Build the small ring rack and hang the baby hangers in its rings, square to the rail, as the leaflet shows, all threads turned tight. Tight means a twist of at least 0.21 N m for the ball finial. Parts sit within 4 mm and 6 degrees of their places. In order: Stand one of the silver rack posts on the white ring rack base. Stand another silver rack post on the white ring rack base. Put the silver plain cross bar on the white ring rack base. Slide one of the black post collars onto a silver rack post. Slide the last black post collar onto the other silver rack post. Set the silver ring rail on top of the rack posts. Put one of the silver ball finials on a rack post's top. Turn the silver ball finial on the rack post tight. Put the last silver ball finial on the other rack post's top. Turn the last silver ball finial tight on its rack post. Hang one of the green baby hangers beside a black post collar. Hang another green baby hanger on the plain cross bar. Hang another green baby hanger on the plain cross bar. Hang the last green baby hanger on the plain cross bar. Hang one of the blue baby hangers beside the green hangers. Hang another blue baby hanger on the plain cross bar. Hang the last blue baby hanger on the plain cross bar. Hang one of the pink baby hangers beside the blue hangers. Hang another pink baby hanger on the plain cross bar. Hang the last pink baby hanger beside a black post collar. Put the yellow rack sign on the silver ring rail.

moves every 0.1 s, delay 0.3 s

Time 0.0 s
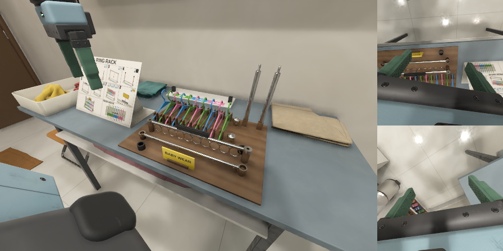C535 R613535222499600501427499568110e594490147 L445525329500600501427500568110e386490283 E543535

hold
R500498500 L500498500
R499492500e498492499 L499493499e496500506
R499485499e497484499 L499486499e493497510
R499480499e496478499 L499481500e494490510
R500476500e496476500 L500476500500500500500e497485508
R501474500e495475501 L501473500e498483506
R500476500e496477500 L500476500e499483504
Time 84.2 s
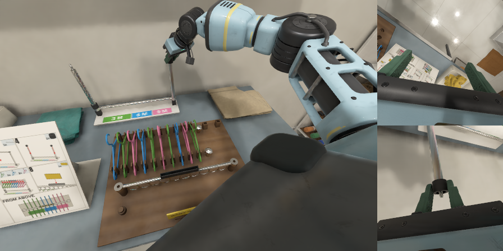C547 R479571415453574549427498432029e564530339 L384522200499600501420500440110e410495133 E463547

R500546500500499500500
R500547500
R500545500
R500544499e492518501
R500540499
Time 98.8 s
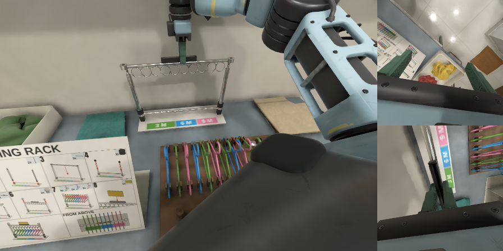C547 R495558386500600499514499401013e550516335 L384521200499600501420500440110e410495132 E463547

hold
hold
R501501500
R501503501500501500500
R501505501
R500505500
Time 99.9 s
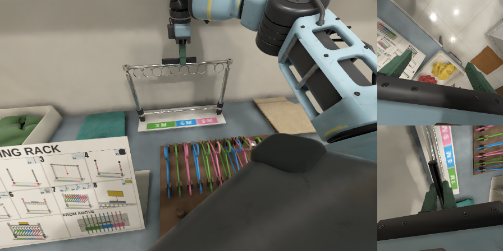C547 R495561388500600499513499401013e550517335 L384521200499600501420500440110e410495132 E463547

R500505500
R500505500
R500505500
R500504500
R500504500
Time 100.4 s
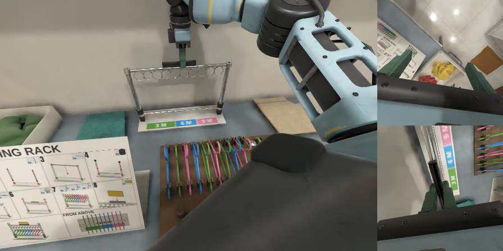C547 R495564388500600499512499401013e551518335 L384522200499600501420500440110e410495132 E463547

hold
hold
hold
R500501500500500500518
hold
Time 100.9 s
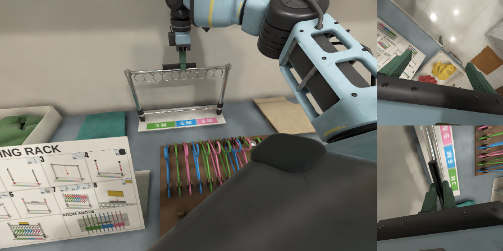C547 R495566388499600499512499401013e551519336 L384522200499600501420500440110e410495133 E463547

hold
hold
R500499500
R500493500
R500484499
R503471498
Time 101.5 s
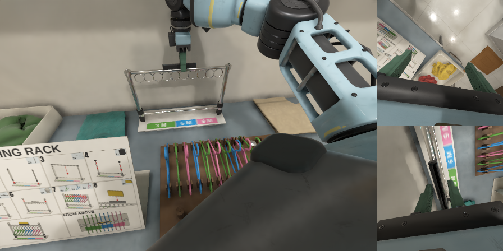C547 R495566388499600499512499401031e551519336 L384522200499600501420500440110e410495133 E463547

R507463497500500500516
R517468494500500501500
R528480490500500503500e537487498
R542496486499500504500
R550510482499500505500
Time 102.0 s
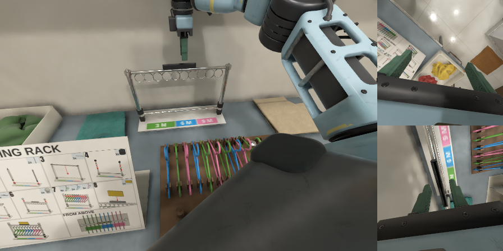C547 R499552387498600500513500401047e554514334 L384522200499600501420500440110e410495133 E463547

R551523482499500505500
R548532483499500505500
R542541484498500506500e557528487
R538546484498500506500e551529484
R536548484499499505500e545529482
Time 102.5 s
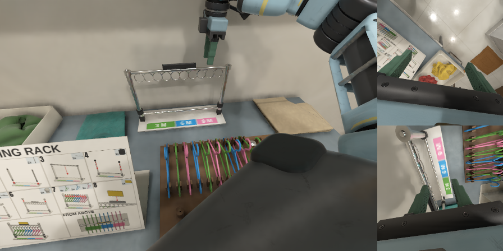C547 R523558378490599499512501401047e588519331 L384521200499600501420500440110e410495133 E463547

R535548483499499504500
R535546480499500504500
R535544476499500504500
R535543471499500503500
R533541468499500503500
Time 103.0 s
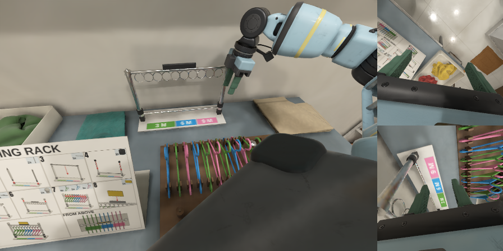C547 R543583369481598498513500401047e612535320 L384521200499600501420500440110e410495132 E463547

R531539465
R529538462500500502500e528527457
R526534462500500502500
R521529466499500502500
R515521475499500501500
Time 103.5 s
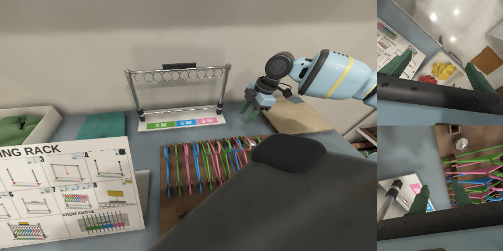C547 R561606351476597497512500401047e630550300 L384521200499600501420500440110e410495132 E463547

R509513484
R504506493
hold
hold
R500507500
